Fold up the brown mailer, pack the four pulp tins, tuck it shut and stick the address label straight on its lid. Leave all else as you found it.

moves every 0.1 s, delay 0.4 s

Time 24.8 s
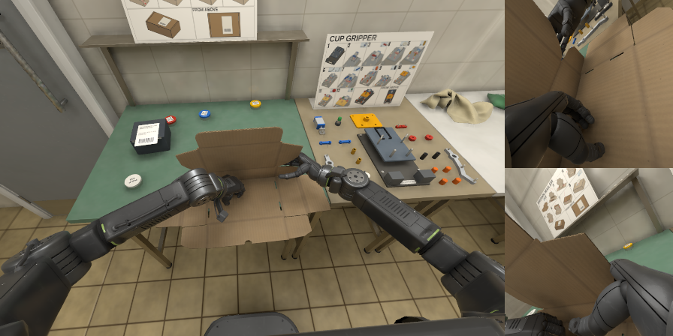C550 R522619349403523489486488598052t513508604i517571605m503573605r489574602l477574591e604602268 L486642337491599510428501430030t513482604i517440605m504439605r489438602l477436592e410600276

R496502522494506495500t500495500i501507499m500504500r500504500l500506498
R496505523495506494500t500496500i501505500l500504498 Lt500499500i501484501
R495507524495506494500t500494500i501507499m500505500r500506500l500505498
R498508523496504493500
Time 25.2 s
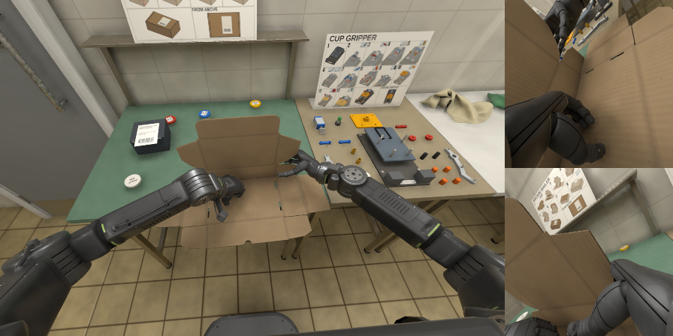C550 R521618353404526493490490599061t513503604i517577605m504577605r489577602l477576591e604599271 L486642337491599510428501430031t513483604i518440605m504439605r489438602l477436592e410600276

R506508522500500491500 Lt499500500
R516508520503495488500r500500501
R526507519507491485500t500501500i499499501r500499500
R532507517509488484500t500502500i499496501r500496500l500498501 Li500484500
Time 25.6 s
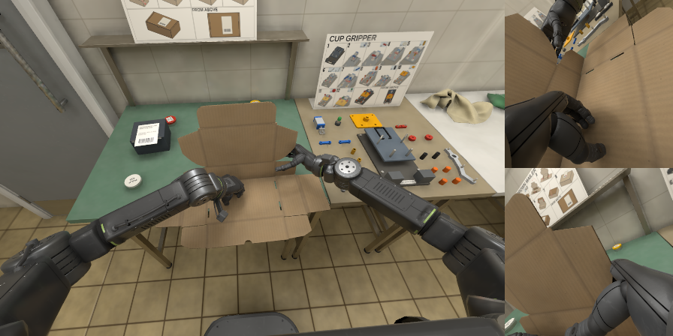C550 R520619360405530497495496600073t513498604i518585605m503581605r489581602l477581589e604595278 L486641337491599511428501430031t513483605i518440606m504439605r489438602l477436592e410600276

R535507516511486483500t500507501i499493502m500498500r500494500l500496502e496492512
R536507516511485483500t500513502i500490502m500497500
R536506516511484483500t501521501i500488501m500494500r500501500l500501500
R536506516511484483500t500514501i500492501m500496500l500502499
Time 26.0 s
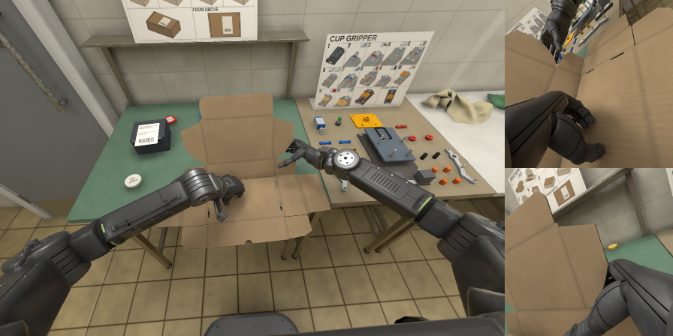C550 R524622366409540494492495600078t513495604i518588604m503583605r489584602l477583588e603592283 L486641337491599511428501430031t512483605i518439606m504439605r489438602l477436592e410600276

R535506515511485483500t500511499i500494500m500496500l500502499 Li500487501
R531507513511485483500t499485499i500506499m500502500r501500500l500501500
R523506509511485483500r500499500 Li501488501
R514505505511484483500t500491499i500500499m500496500r500493500l500495502
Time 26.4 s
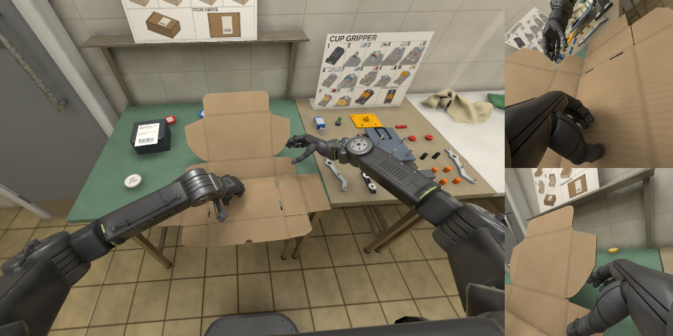C550 R535625371419557486475487596059t513507606i517577607m503580605r489579602l477580590e601590287 L486642337491599511428501430032t512483605i518437605m504439605r489438602l477436592e410600276

R508504502511484483500t500494499i500502499m500501500r500499500l500499500 Li501488501
R506504501511484483500t500498499m500500499
R505505500510485483500m500503500 Li501489501
R505505500511485483500i500501500m500501500r500501500
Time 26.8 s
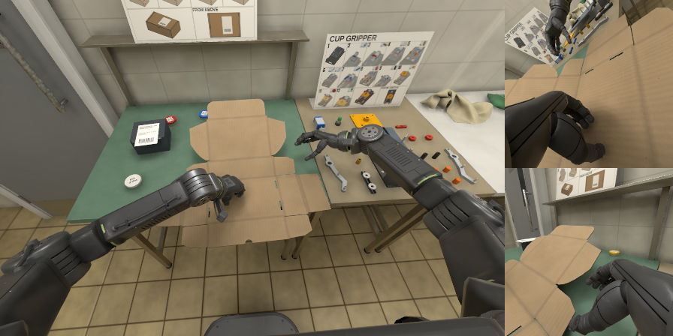C550 R546627375435574482454481587064t512502606i517578606m503579605r490581602l477581589e596586293 L486641337491599511428501430032t512483605i517437606m504439605r489438602l477436592e410600276

R504505500511485482500m500499500r500499500
R504505500511485483500t500501500i500499500m500499500l499502499
R504505499511484483500t501507501i500496501m500498500 Li500490501
R504505499511484483500t500501500i501500500m500499500r500499500
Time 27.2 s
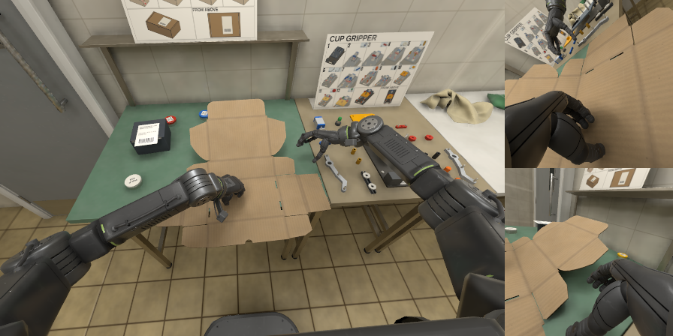C550 R548629376451585482439481577066t512500605i517579605m503579605r490579602l477577591e595584296 L486641337491599511428501430032t512483605i518438606m504439605r489438602l477436592e410600276

R504505499511484483500t500507500i500497500m500498500
R504505499511485483500t500499499i500500499m500499500r500498500l500502499
R505505499511485483500t500505500i500498500m500498500e502491504
R504505499510486484500t500497500i500501500m500499500 Li501490500
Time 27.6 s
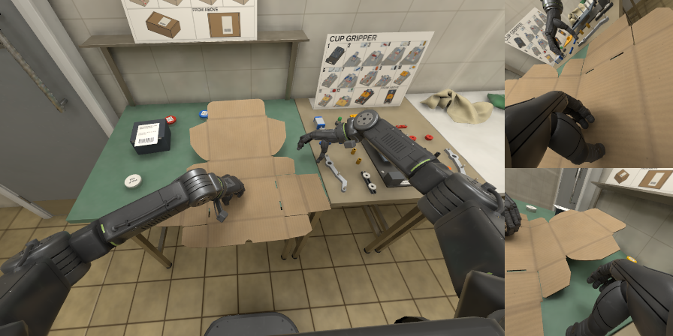C550 R550631376470595486424486563064t512501605i517578605m503578605r490579602l477577591e594582297 L486641337491599511428501430032t512483605i518438606m504439605r489438602l477436592e410600276

R503504500507490489500m499500500 Li501491500
R501502500m500501500
hold
hold
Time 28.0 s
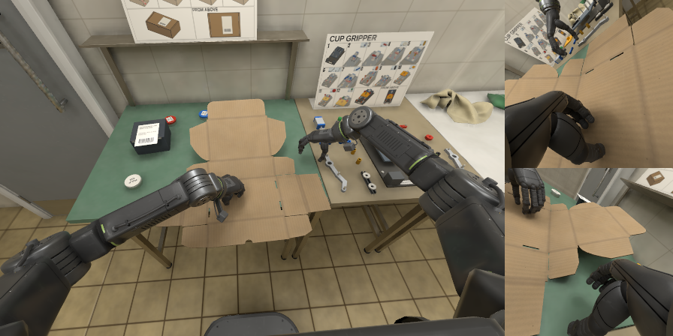C550 R552633375490599495413494548059t512505604i518576605m503576605r490577602l478576591e595580298 L486641337491599511428501430032t512483605i517438606m504439605r489438602l477436592e410600276

Li501492501
hold
Li501493501
Lt500499500
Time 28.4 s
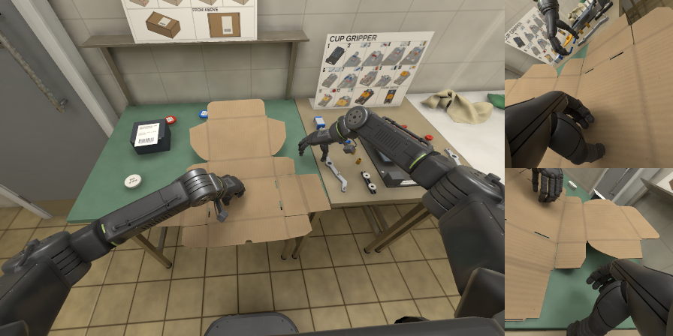C550 R554634376500600500408500540061t512503605i518577605m503577605r490577602l478575591e595579298 L486642337491599510428501430032t512483605i518438605m504439605r489438602l477436592e410600276

Li500493502
hold
R499500501 Li500494502
hold
Li501493501
R500500500
R496502501500499500500
R486510507500497500500 Li501493500
R474515510500493500500
R468515505500490499500
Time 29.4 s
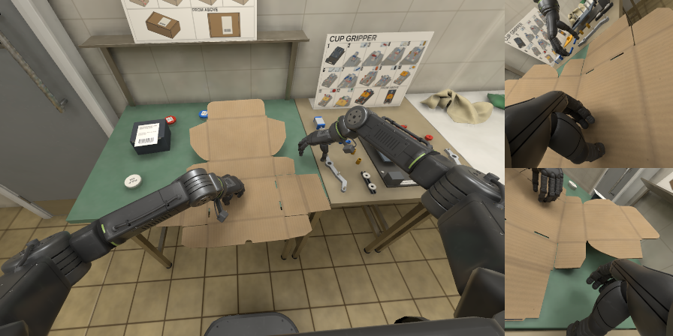C550 R553634376500600500408500540062t512503605i518577605m503577605r490577602l478575591e595579299 L486641337491599511428501430030t513482605i518439606m504439605r489438602l477436592e410600276

R469511493500486498500
R482509477499483496500 Lt500501500
R494508466499480496500 Li500494501
R502506459499481495500
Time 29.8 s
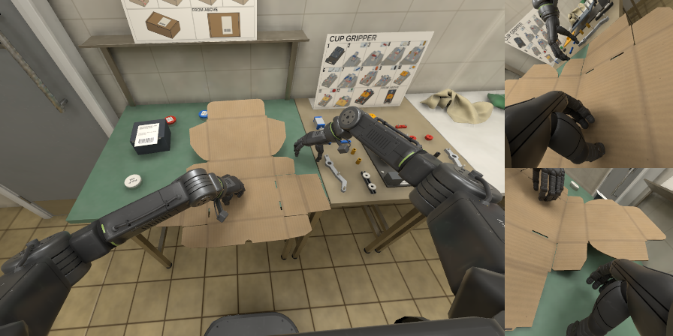C550 R549637378500600500407500536062t512503605i518577605m503577605r490577602l478575591e590580301 L486642337491599511429501430031t513482605i518438605m504439605r489438602l477436592e410600276

R500501456499484496500i502500500 Li500494501
R493492455499490498500e531496481
R485482458500497502500i502500500
R477480464500505505500i501500500 Lt501499500
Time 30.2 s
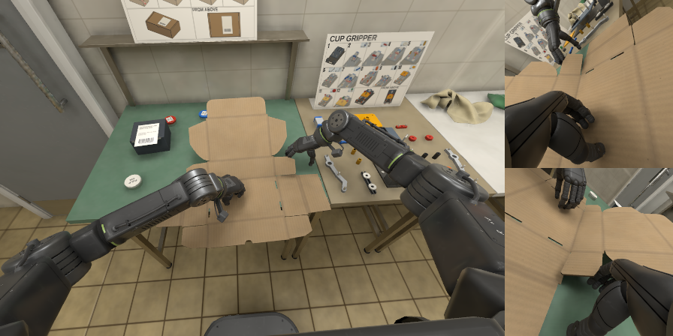C550 R544640372503600500402503519062t512503605i515576605m503577605r490577602l478575591e588581302 L486642337491599511428501430031t512483605i518440605m504439605r489438602l477436592e410600276

R471482471500512508500
R467487479501517509500
R465492486501520510500 Li500492501
R465498492502522509500i499500500
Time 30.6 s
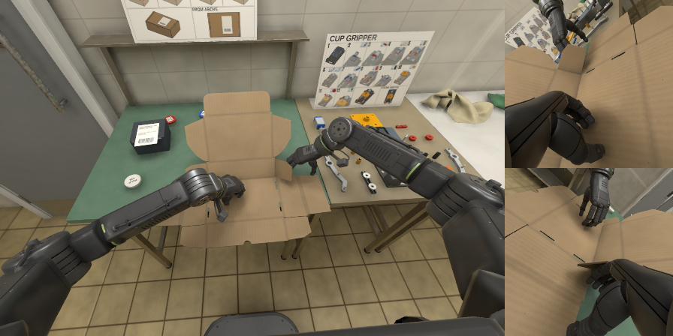C550 R542637358505600501401505509062t512503605i518576605m503577605r490577602l478576591e597581296 L486641337491599511428501430031t512483605i518440605m504439605r489438602l477436592e410600276

R466503496502523508500
R468507499502523507500 Li501492502
R470509501502523505500 Lt502499500
R473512503502523503500
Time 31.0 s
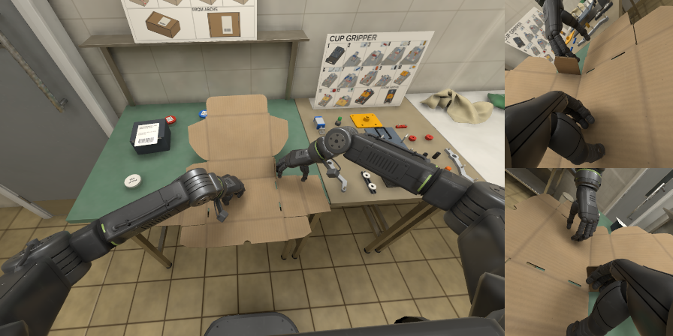C550 R531633352496600502404496527061t512503605i518576605m503576605r490577602l478576591e602581291 L486641337491599511428501430031t512483605i518439605m504439605r489438602l477436592e410600276

R475513504501521501500 Lt500499500
R478512503500515499500 Lt499500500
R480510501499506498500e484508508 Li500491501
R483507496499495497500e487500511
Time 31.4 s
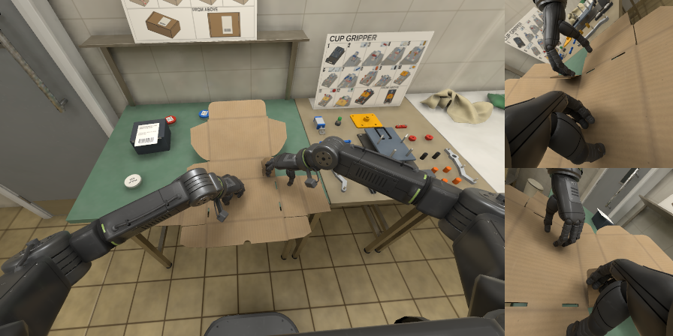C550 R522635352491599505414489550061t512503605i517575605m503577605r490577602l478576591e601584290 L486641337491599511428501430030t513482605i518440606m504439605r489438602l477436592e410600276

R485504492499485496500r500501500
R485501489498479496500
R485499488498476496500
R486499488498476497500
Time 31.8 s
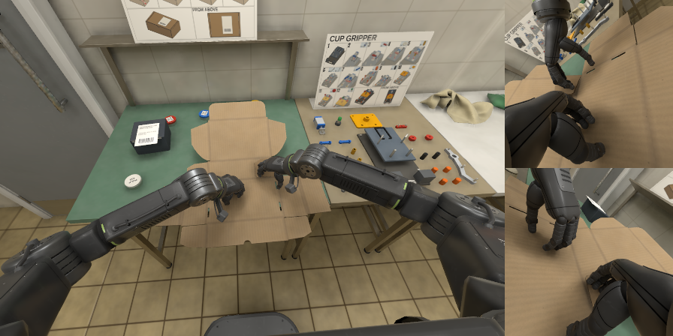C550 R515639352492600506422490562061t512503605i517576605m503576605r490576602l478576591e596589292 L486641337491599511428501430030t513482605i518440606m504439605r489438602l477436592e410600276

R486499488498476497500 Li501490500
R486499487498476496500
R487502489498478496500
R490511491498483497500
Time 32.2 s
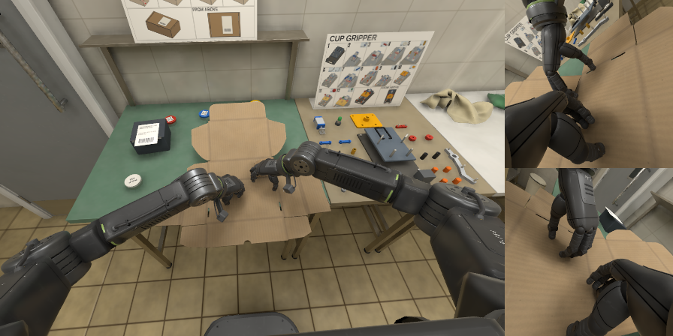C550 R510639349496600504411495544062t512503605i517576605m503577605r490577602l478576591e593587295 L486641337491599511428501430030t513482605i517440606m504439605r489438602l477436592e410600276

R494518495 L497503499t500503500i500490501m500499500r500499500l500499500
R497516497 L489491497498498499500
R499510499 L478481496497498498500t500506500i500487501m500495500r500496500l500496500
L461478496495499496500t500504500i500494500l500497500
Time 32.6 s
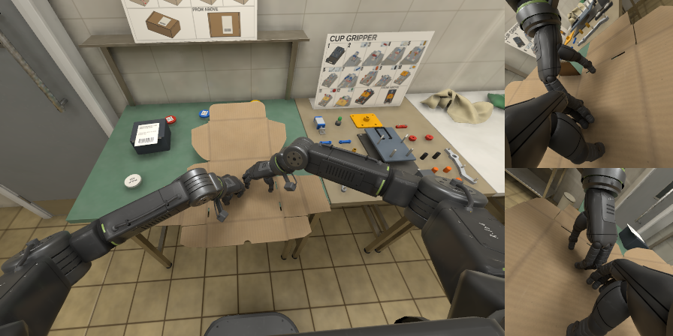C550 R506640345499600501402499521062t512503605i517576605m503577605r490577602l478576591e589585299 L486641337491599510428501430030t513481604i518439605m504439605r489438602l477436592e410600276

Ri501503500 L447482495494502495500t500505500i500501500m500494500r500495500l500495500
L437487496493504494500i500505499
Rm500502501 L435490497493505493500t500505500i500502500m500495500r500495500l500496500
Ri501504500 L437493503495505495500l500497500
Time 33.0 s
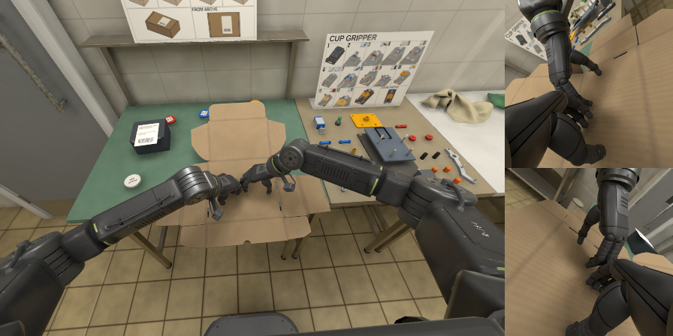C550 R505642345499600500401499515061t513501605i517575605m503575605r490577602l478576591e586586300 L482638336492599508430500429040t513485604i518428606m503437605r489436602l477434592e408599275

Rt499502500 L440495508497504497500t500504500i500498500m500497500r500496500l500496500
Rm500503501 L443497512499504499500t500504500i500497500m500496500r500496500l501498500
Ri501505499 L444497514500504500500l500497500
L444497514500504500500t500505500i500495500m500495500r500495500l500496499
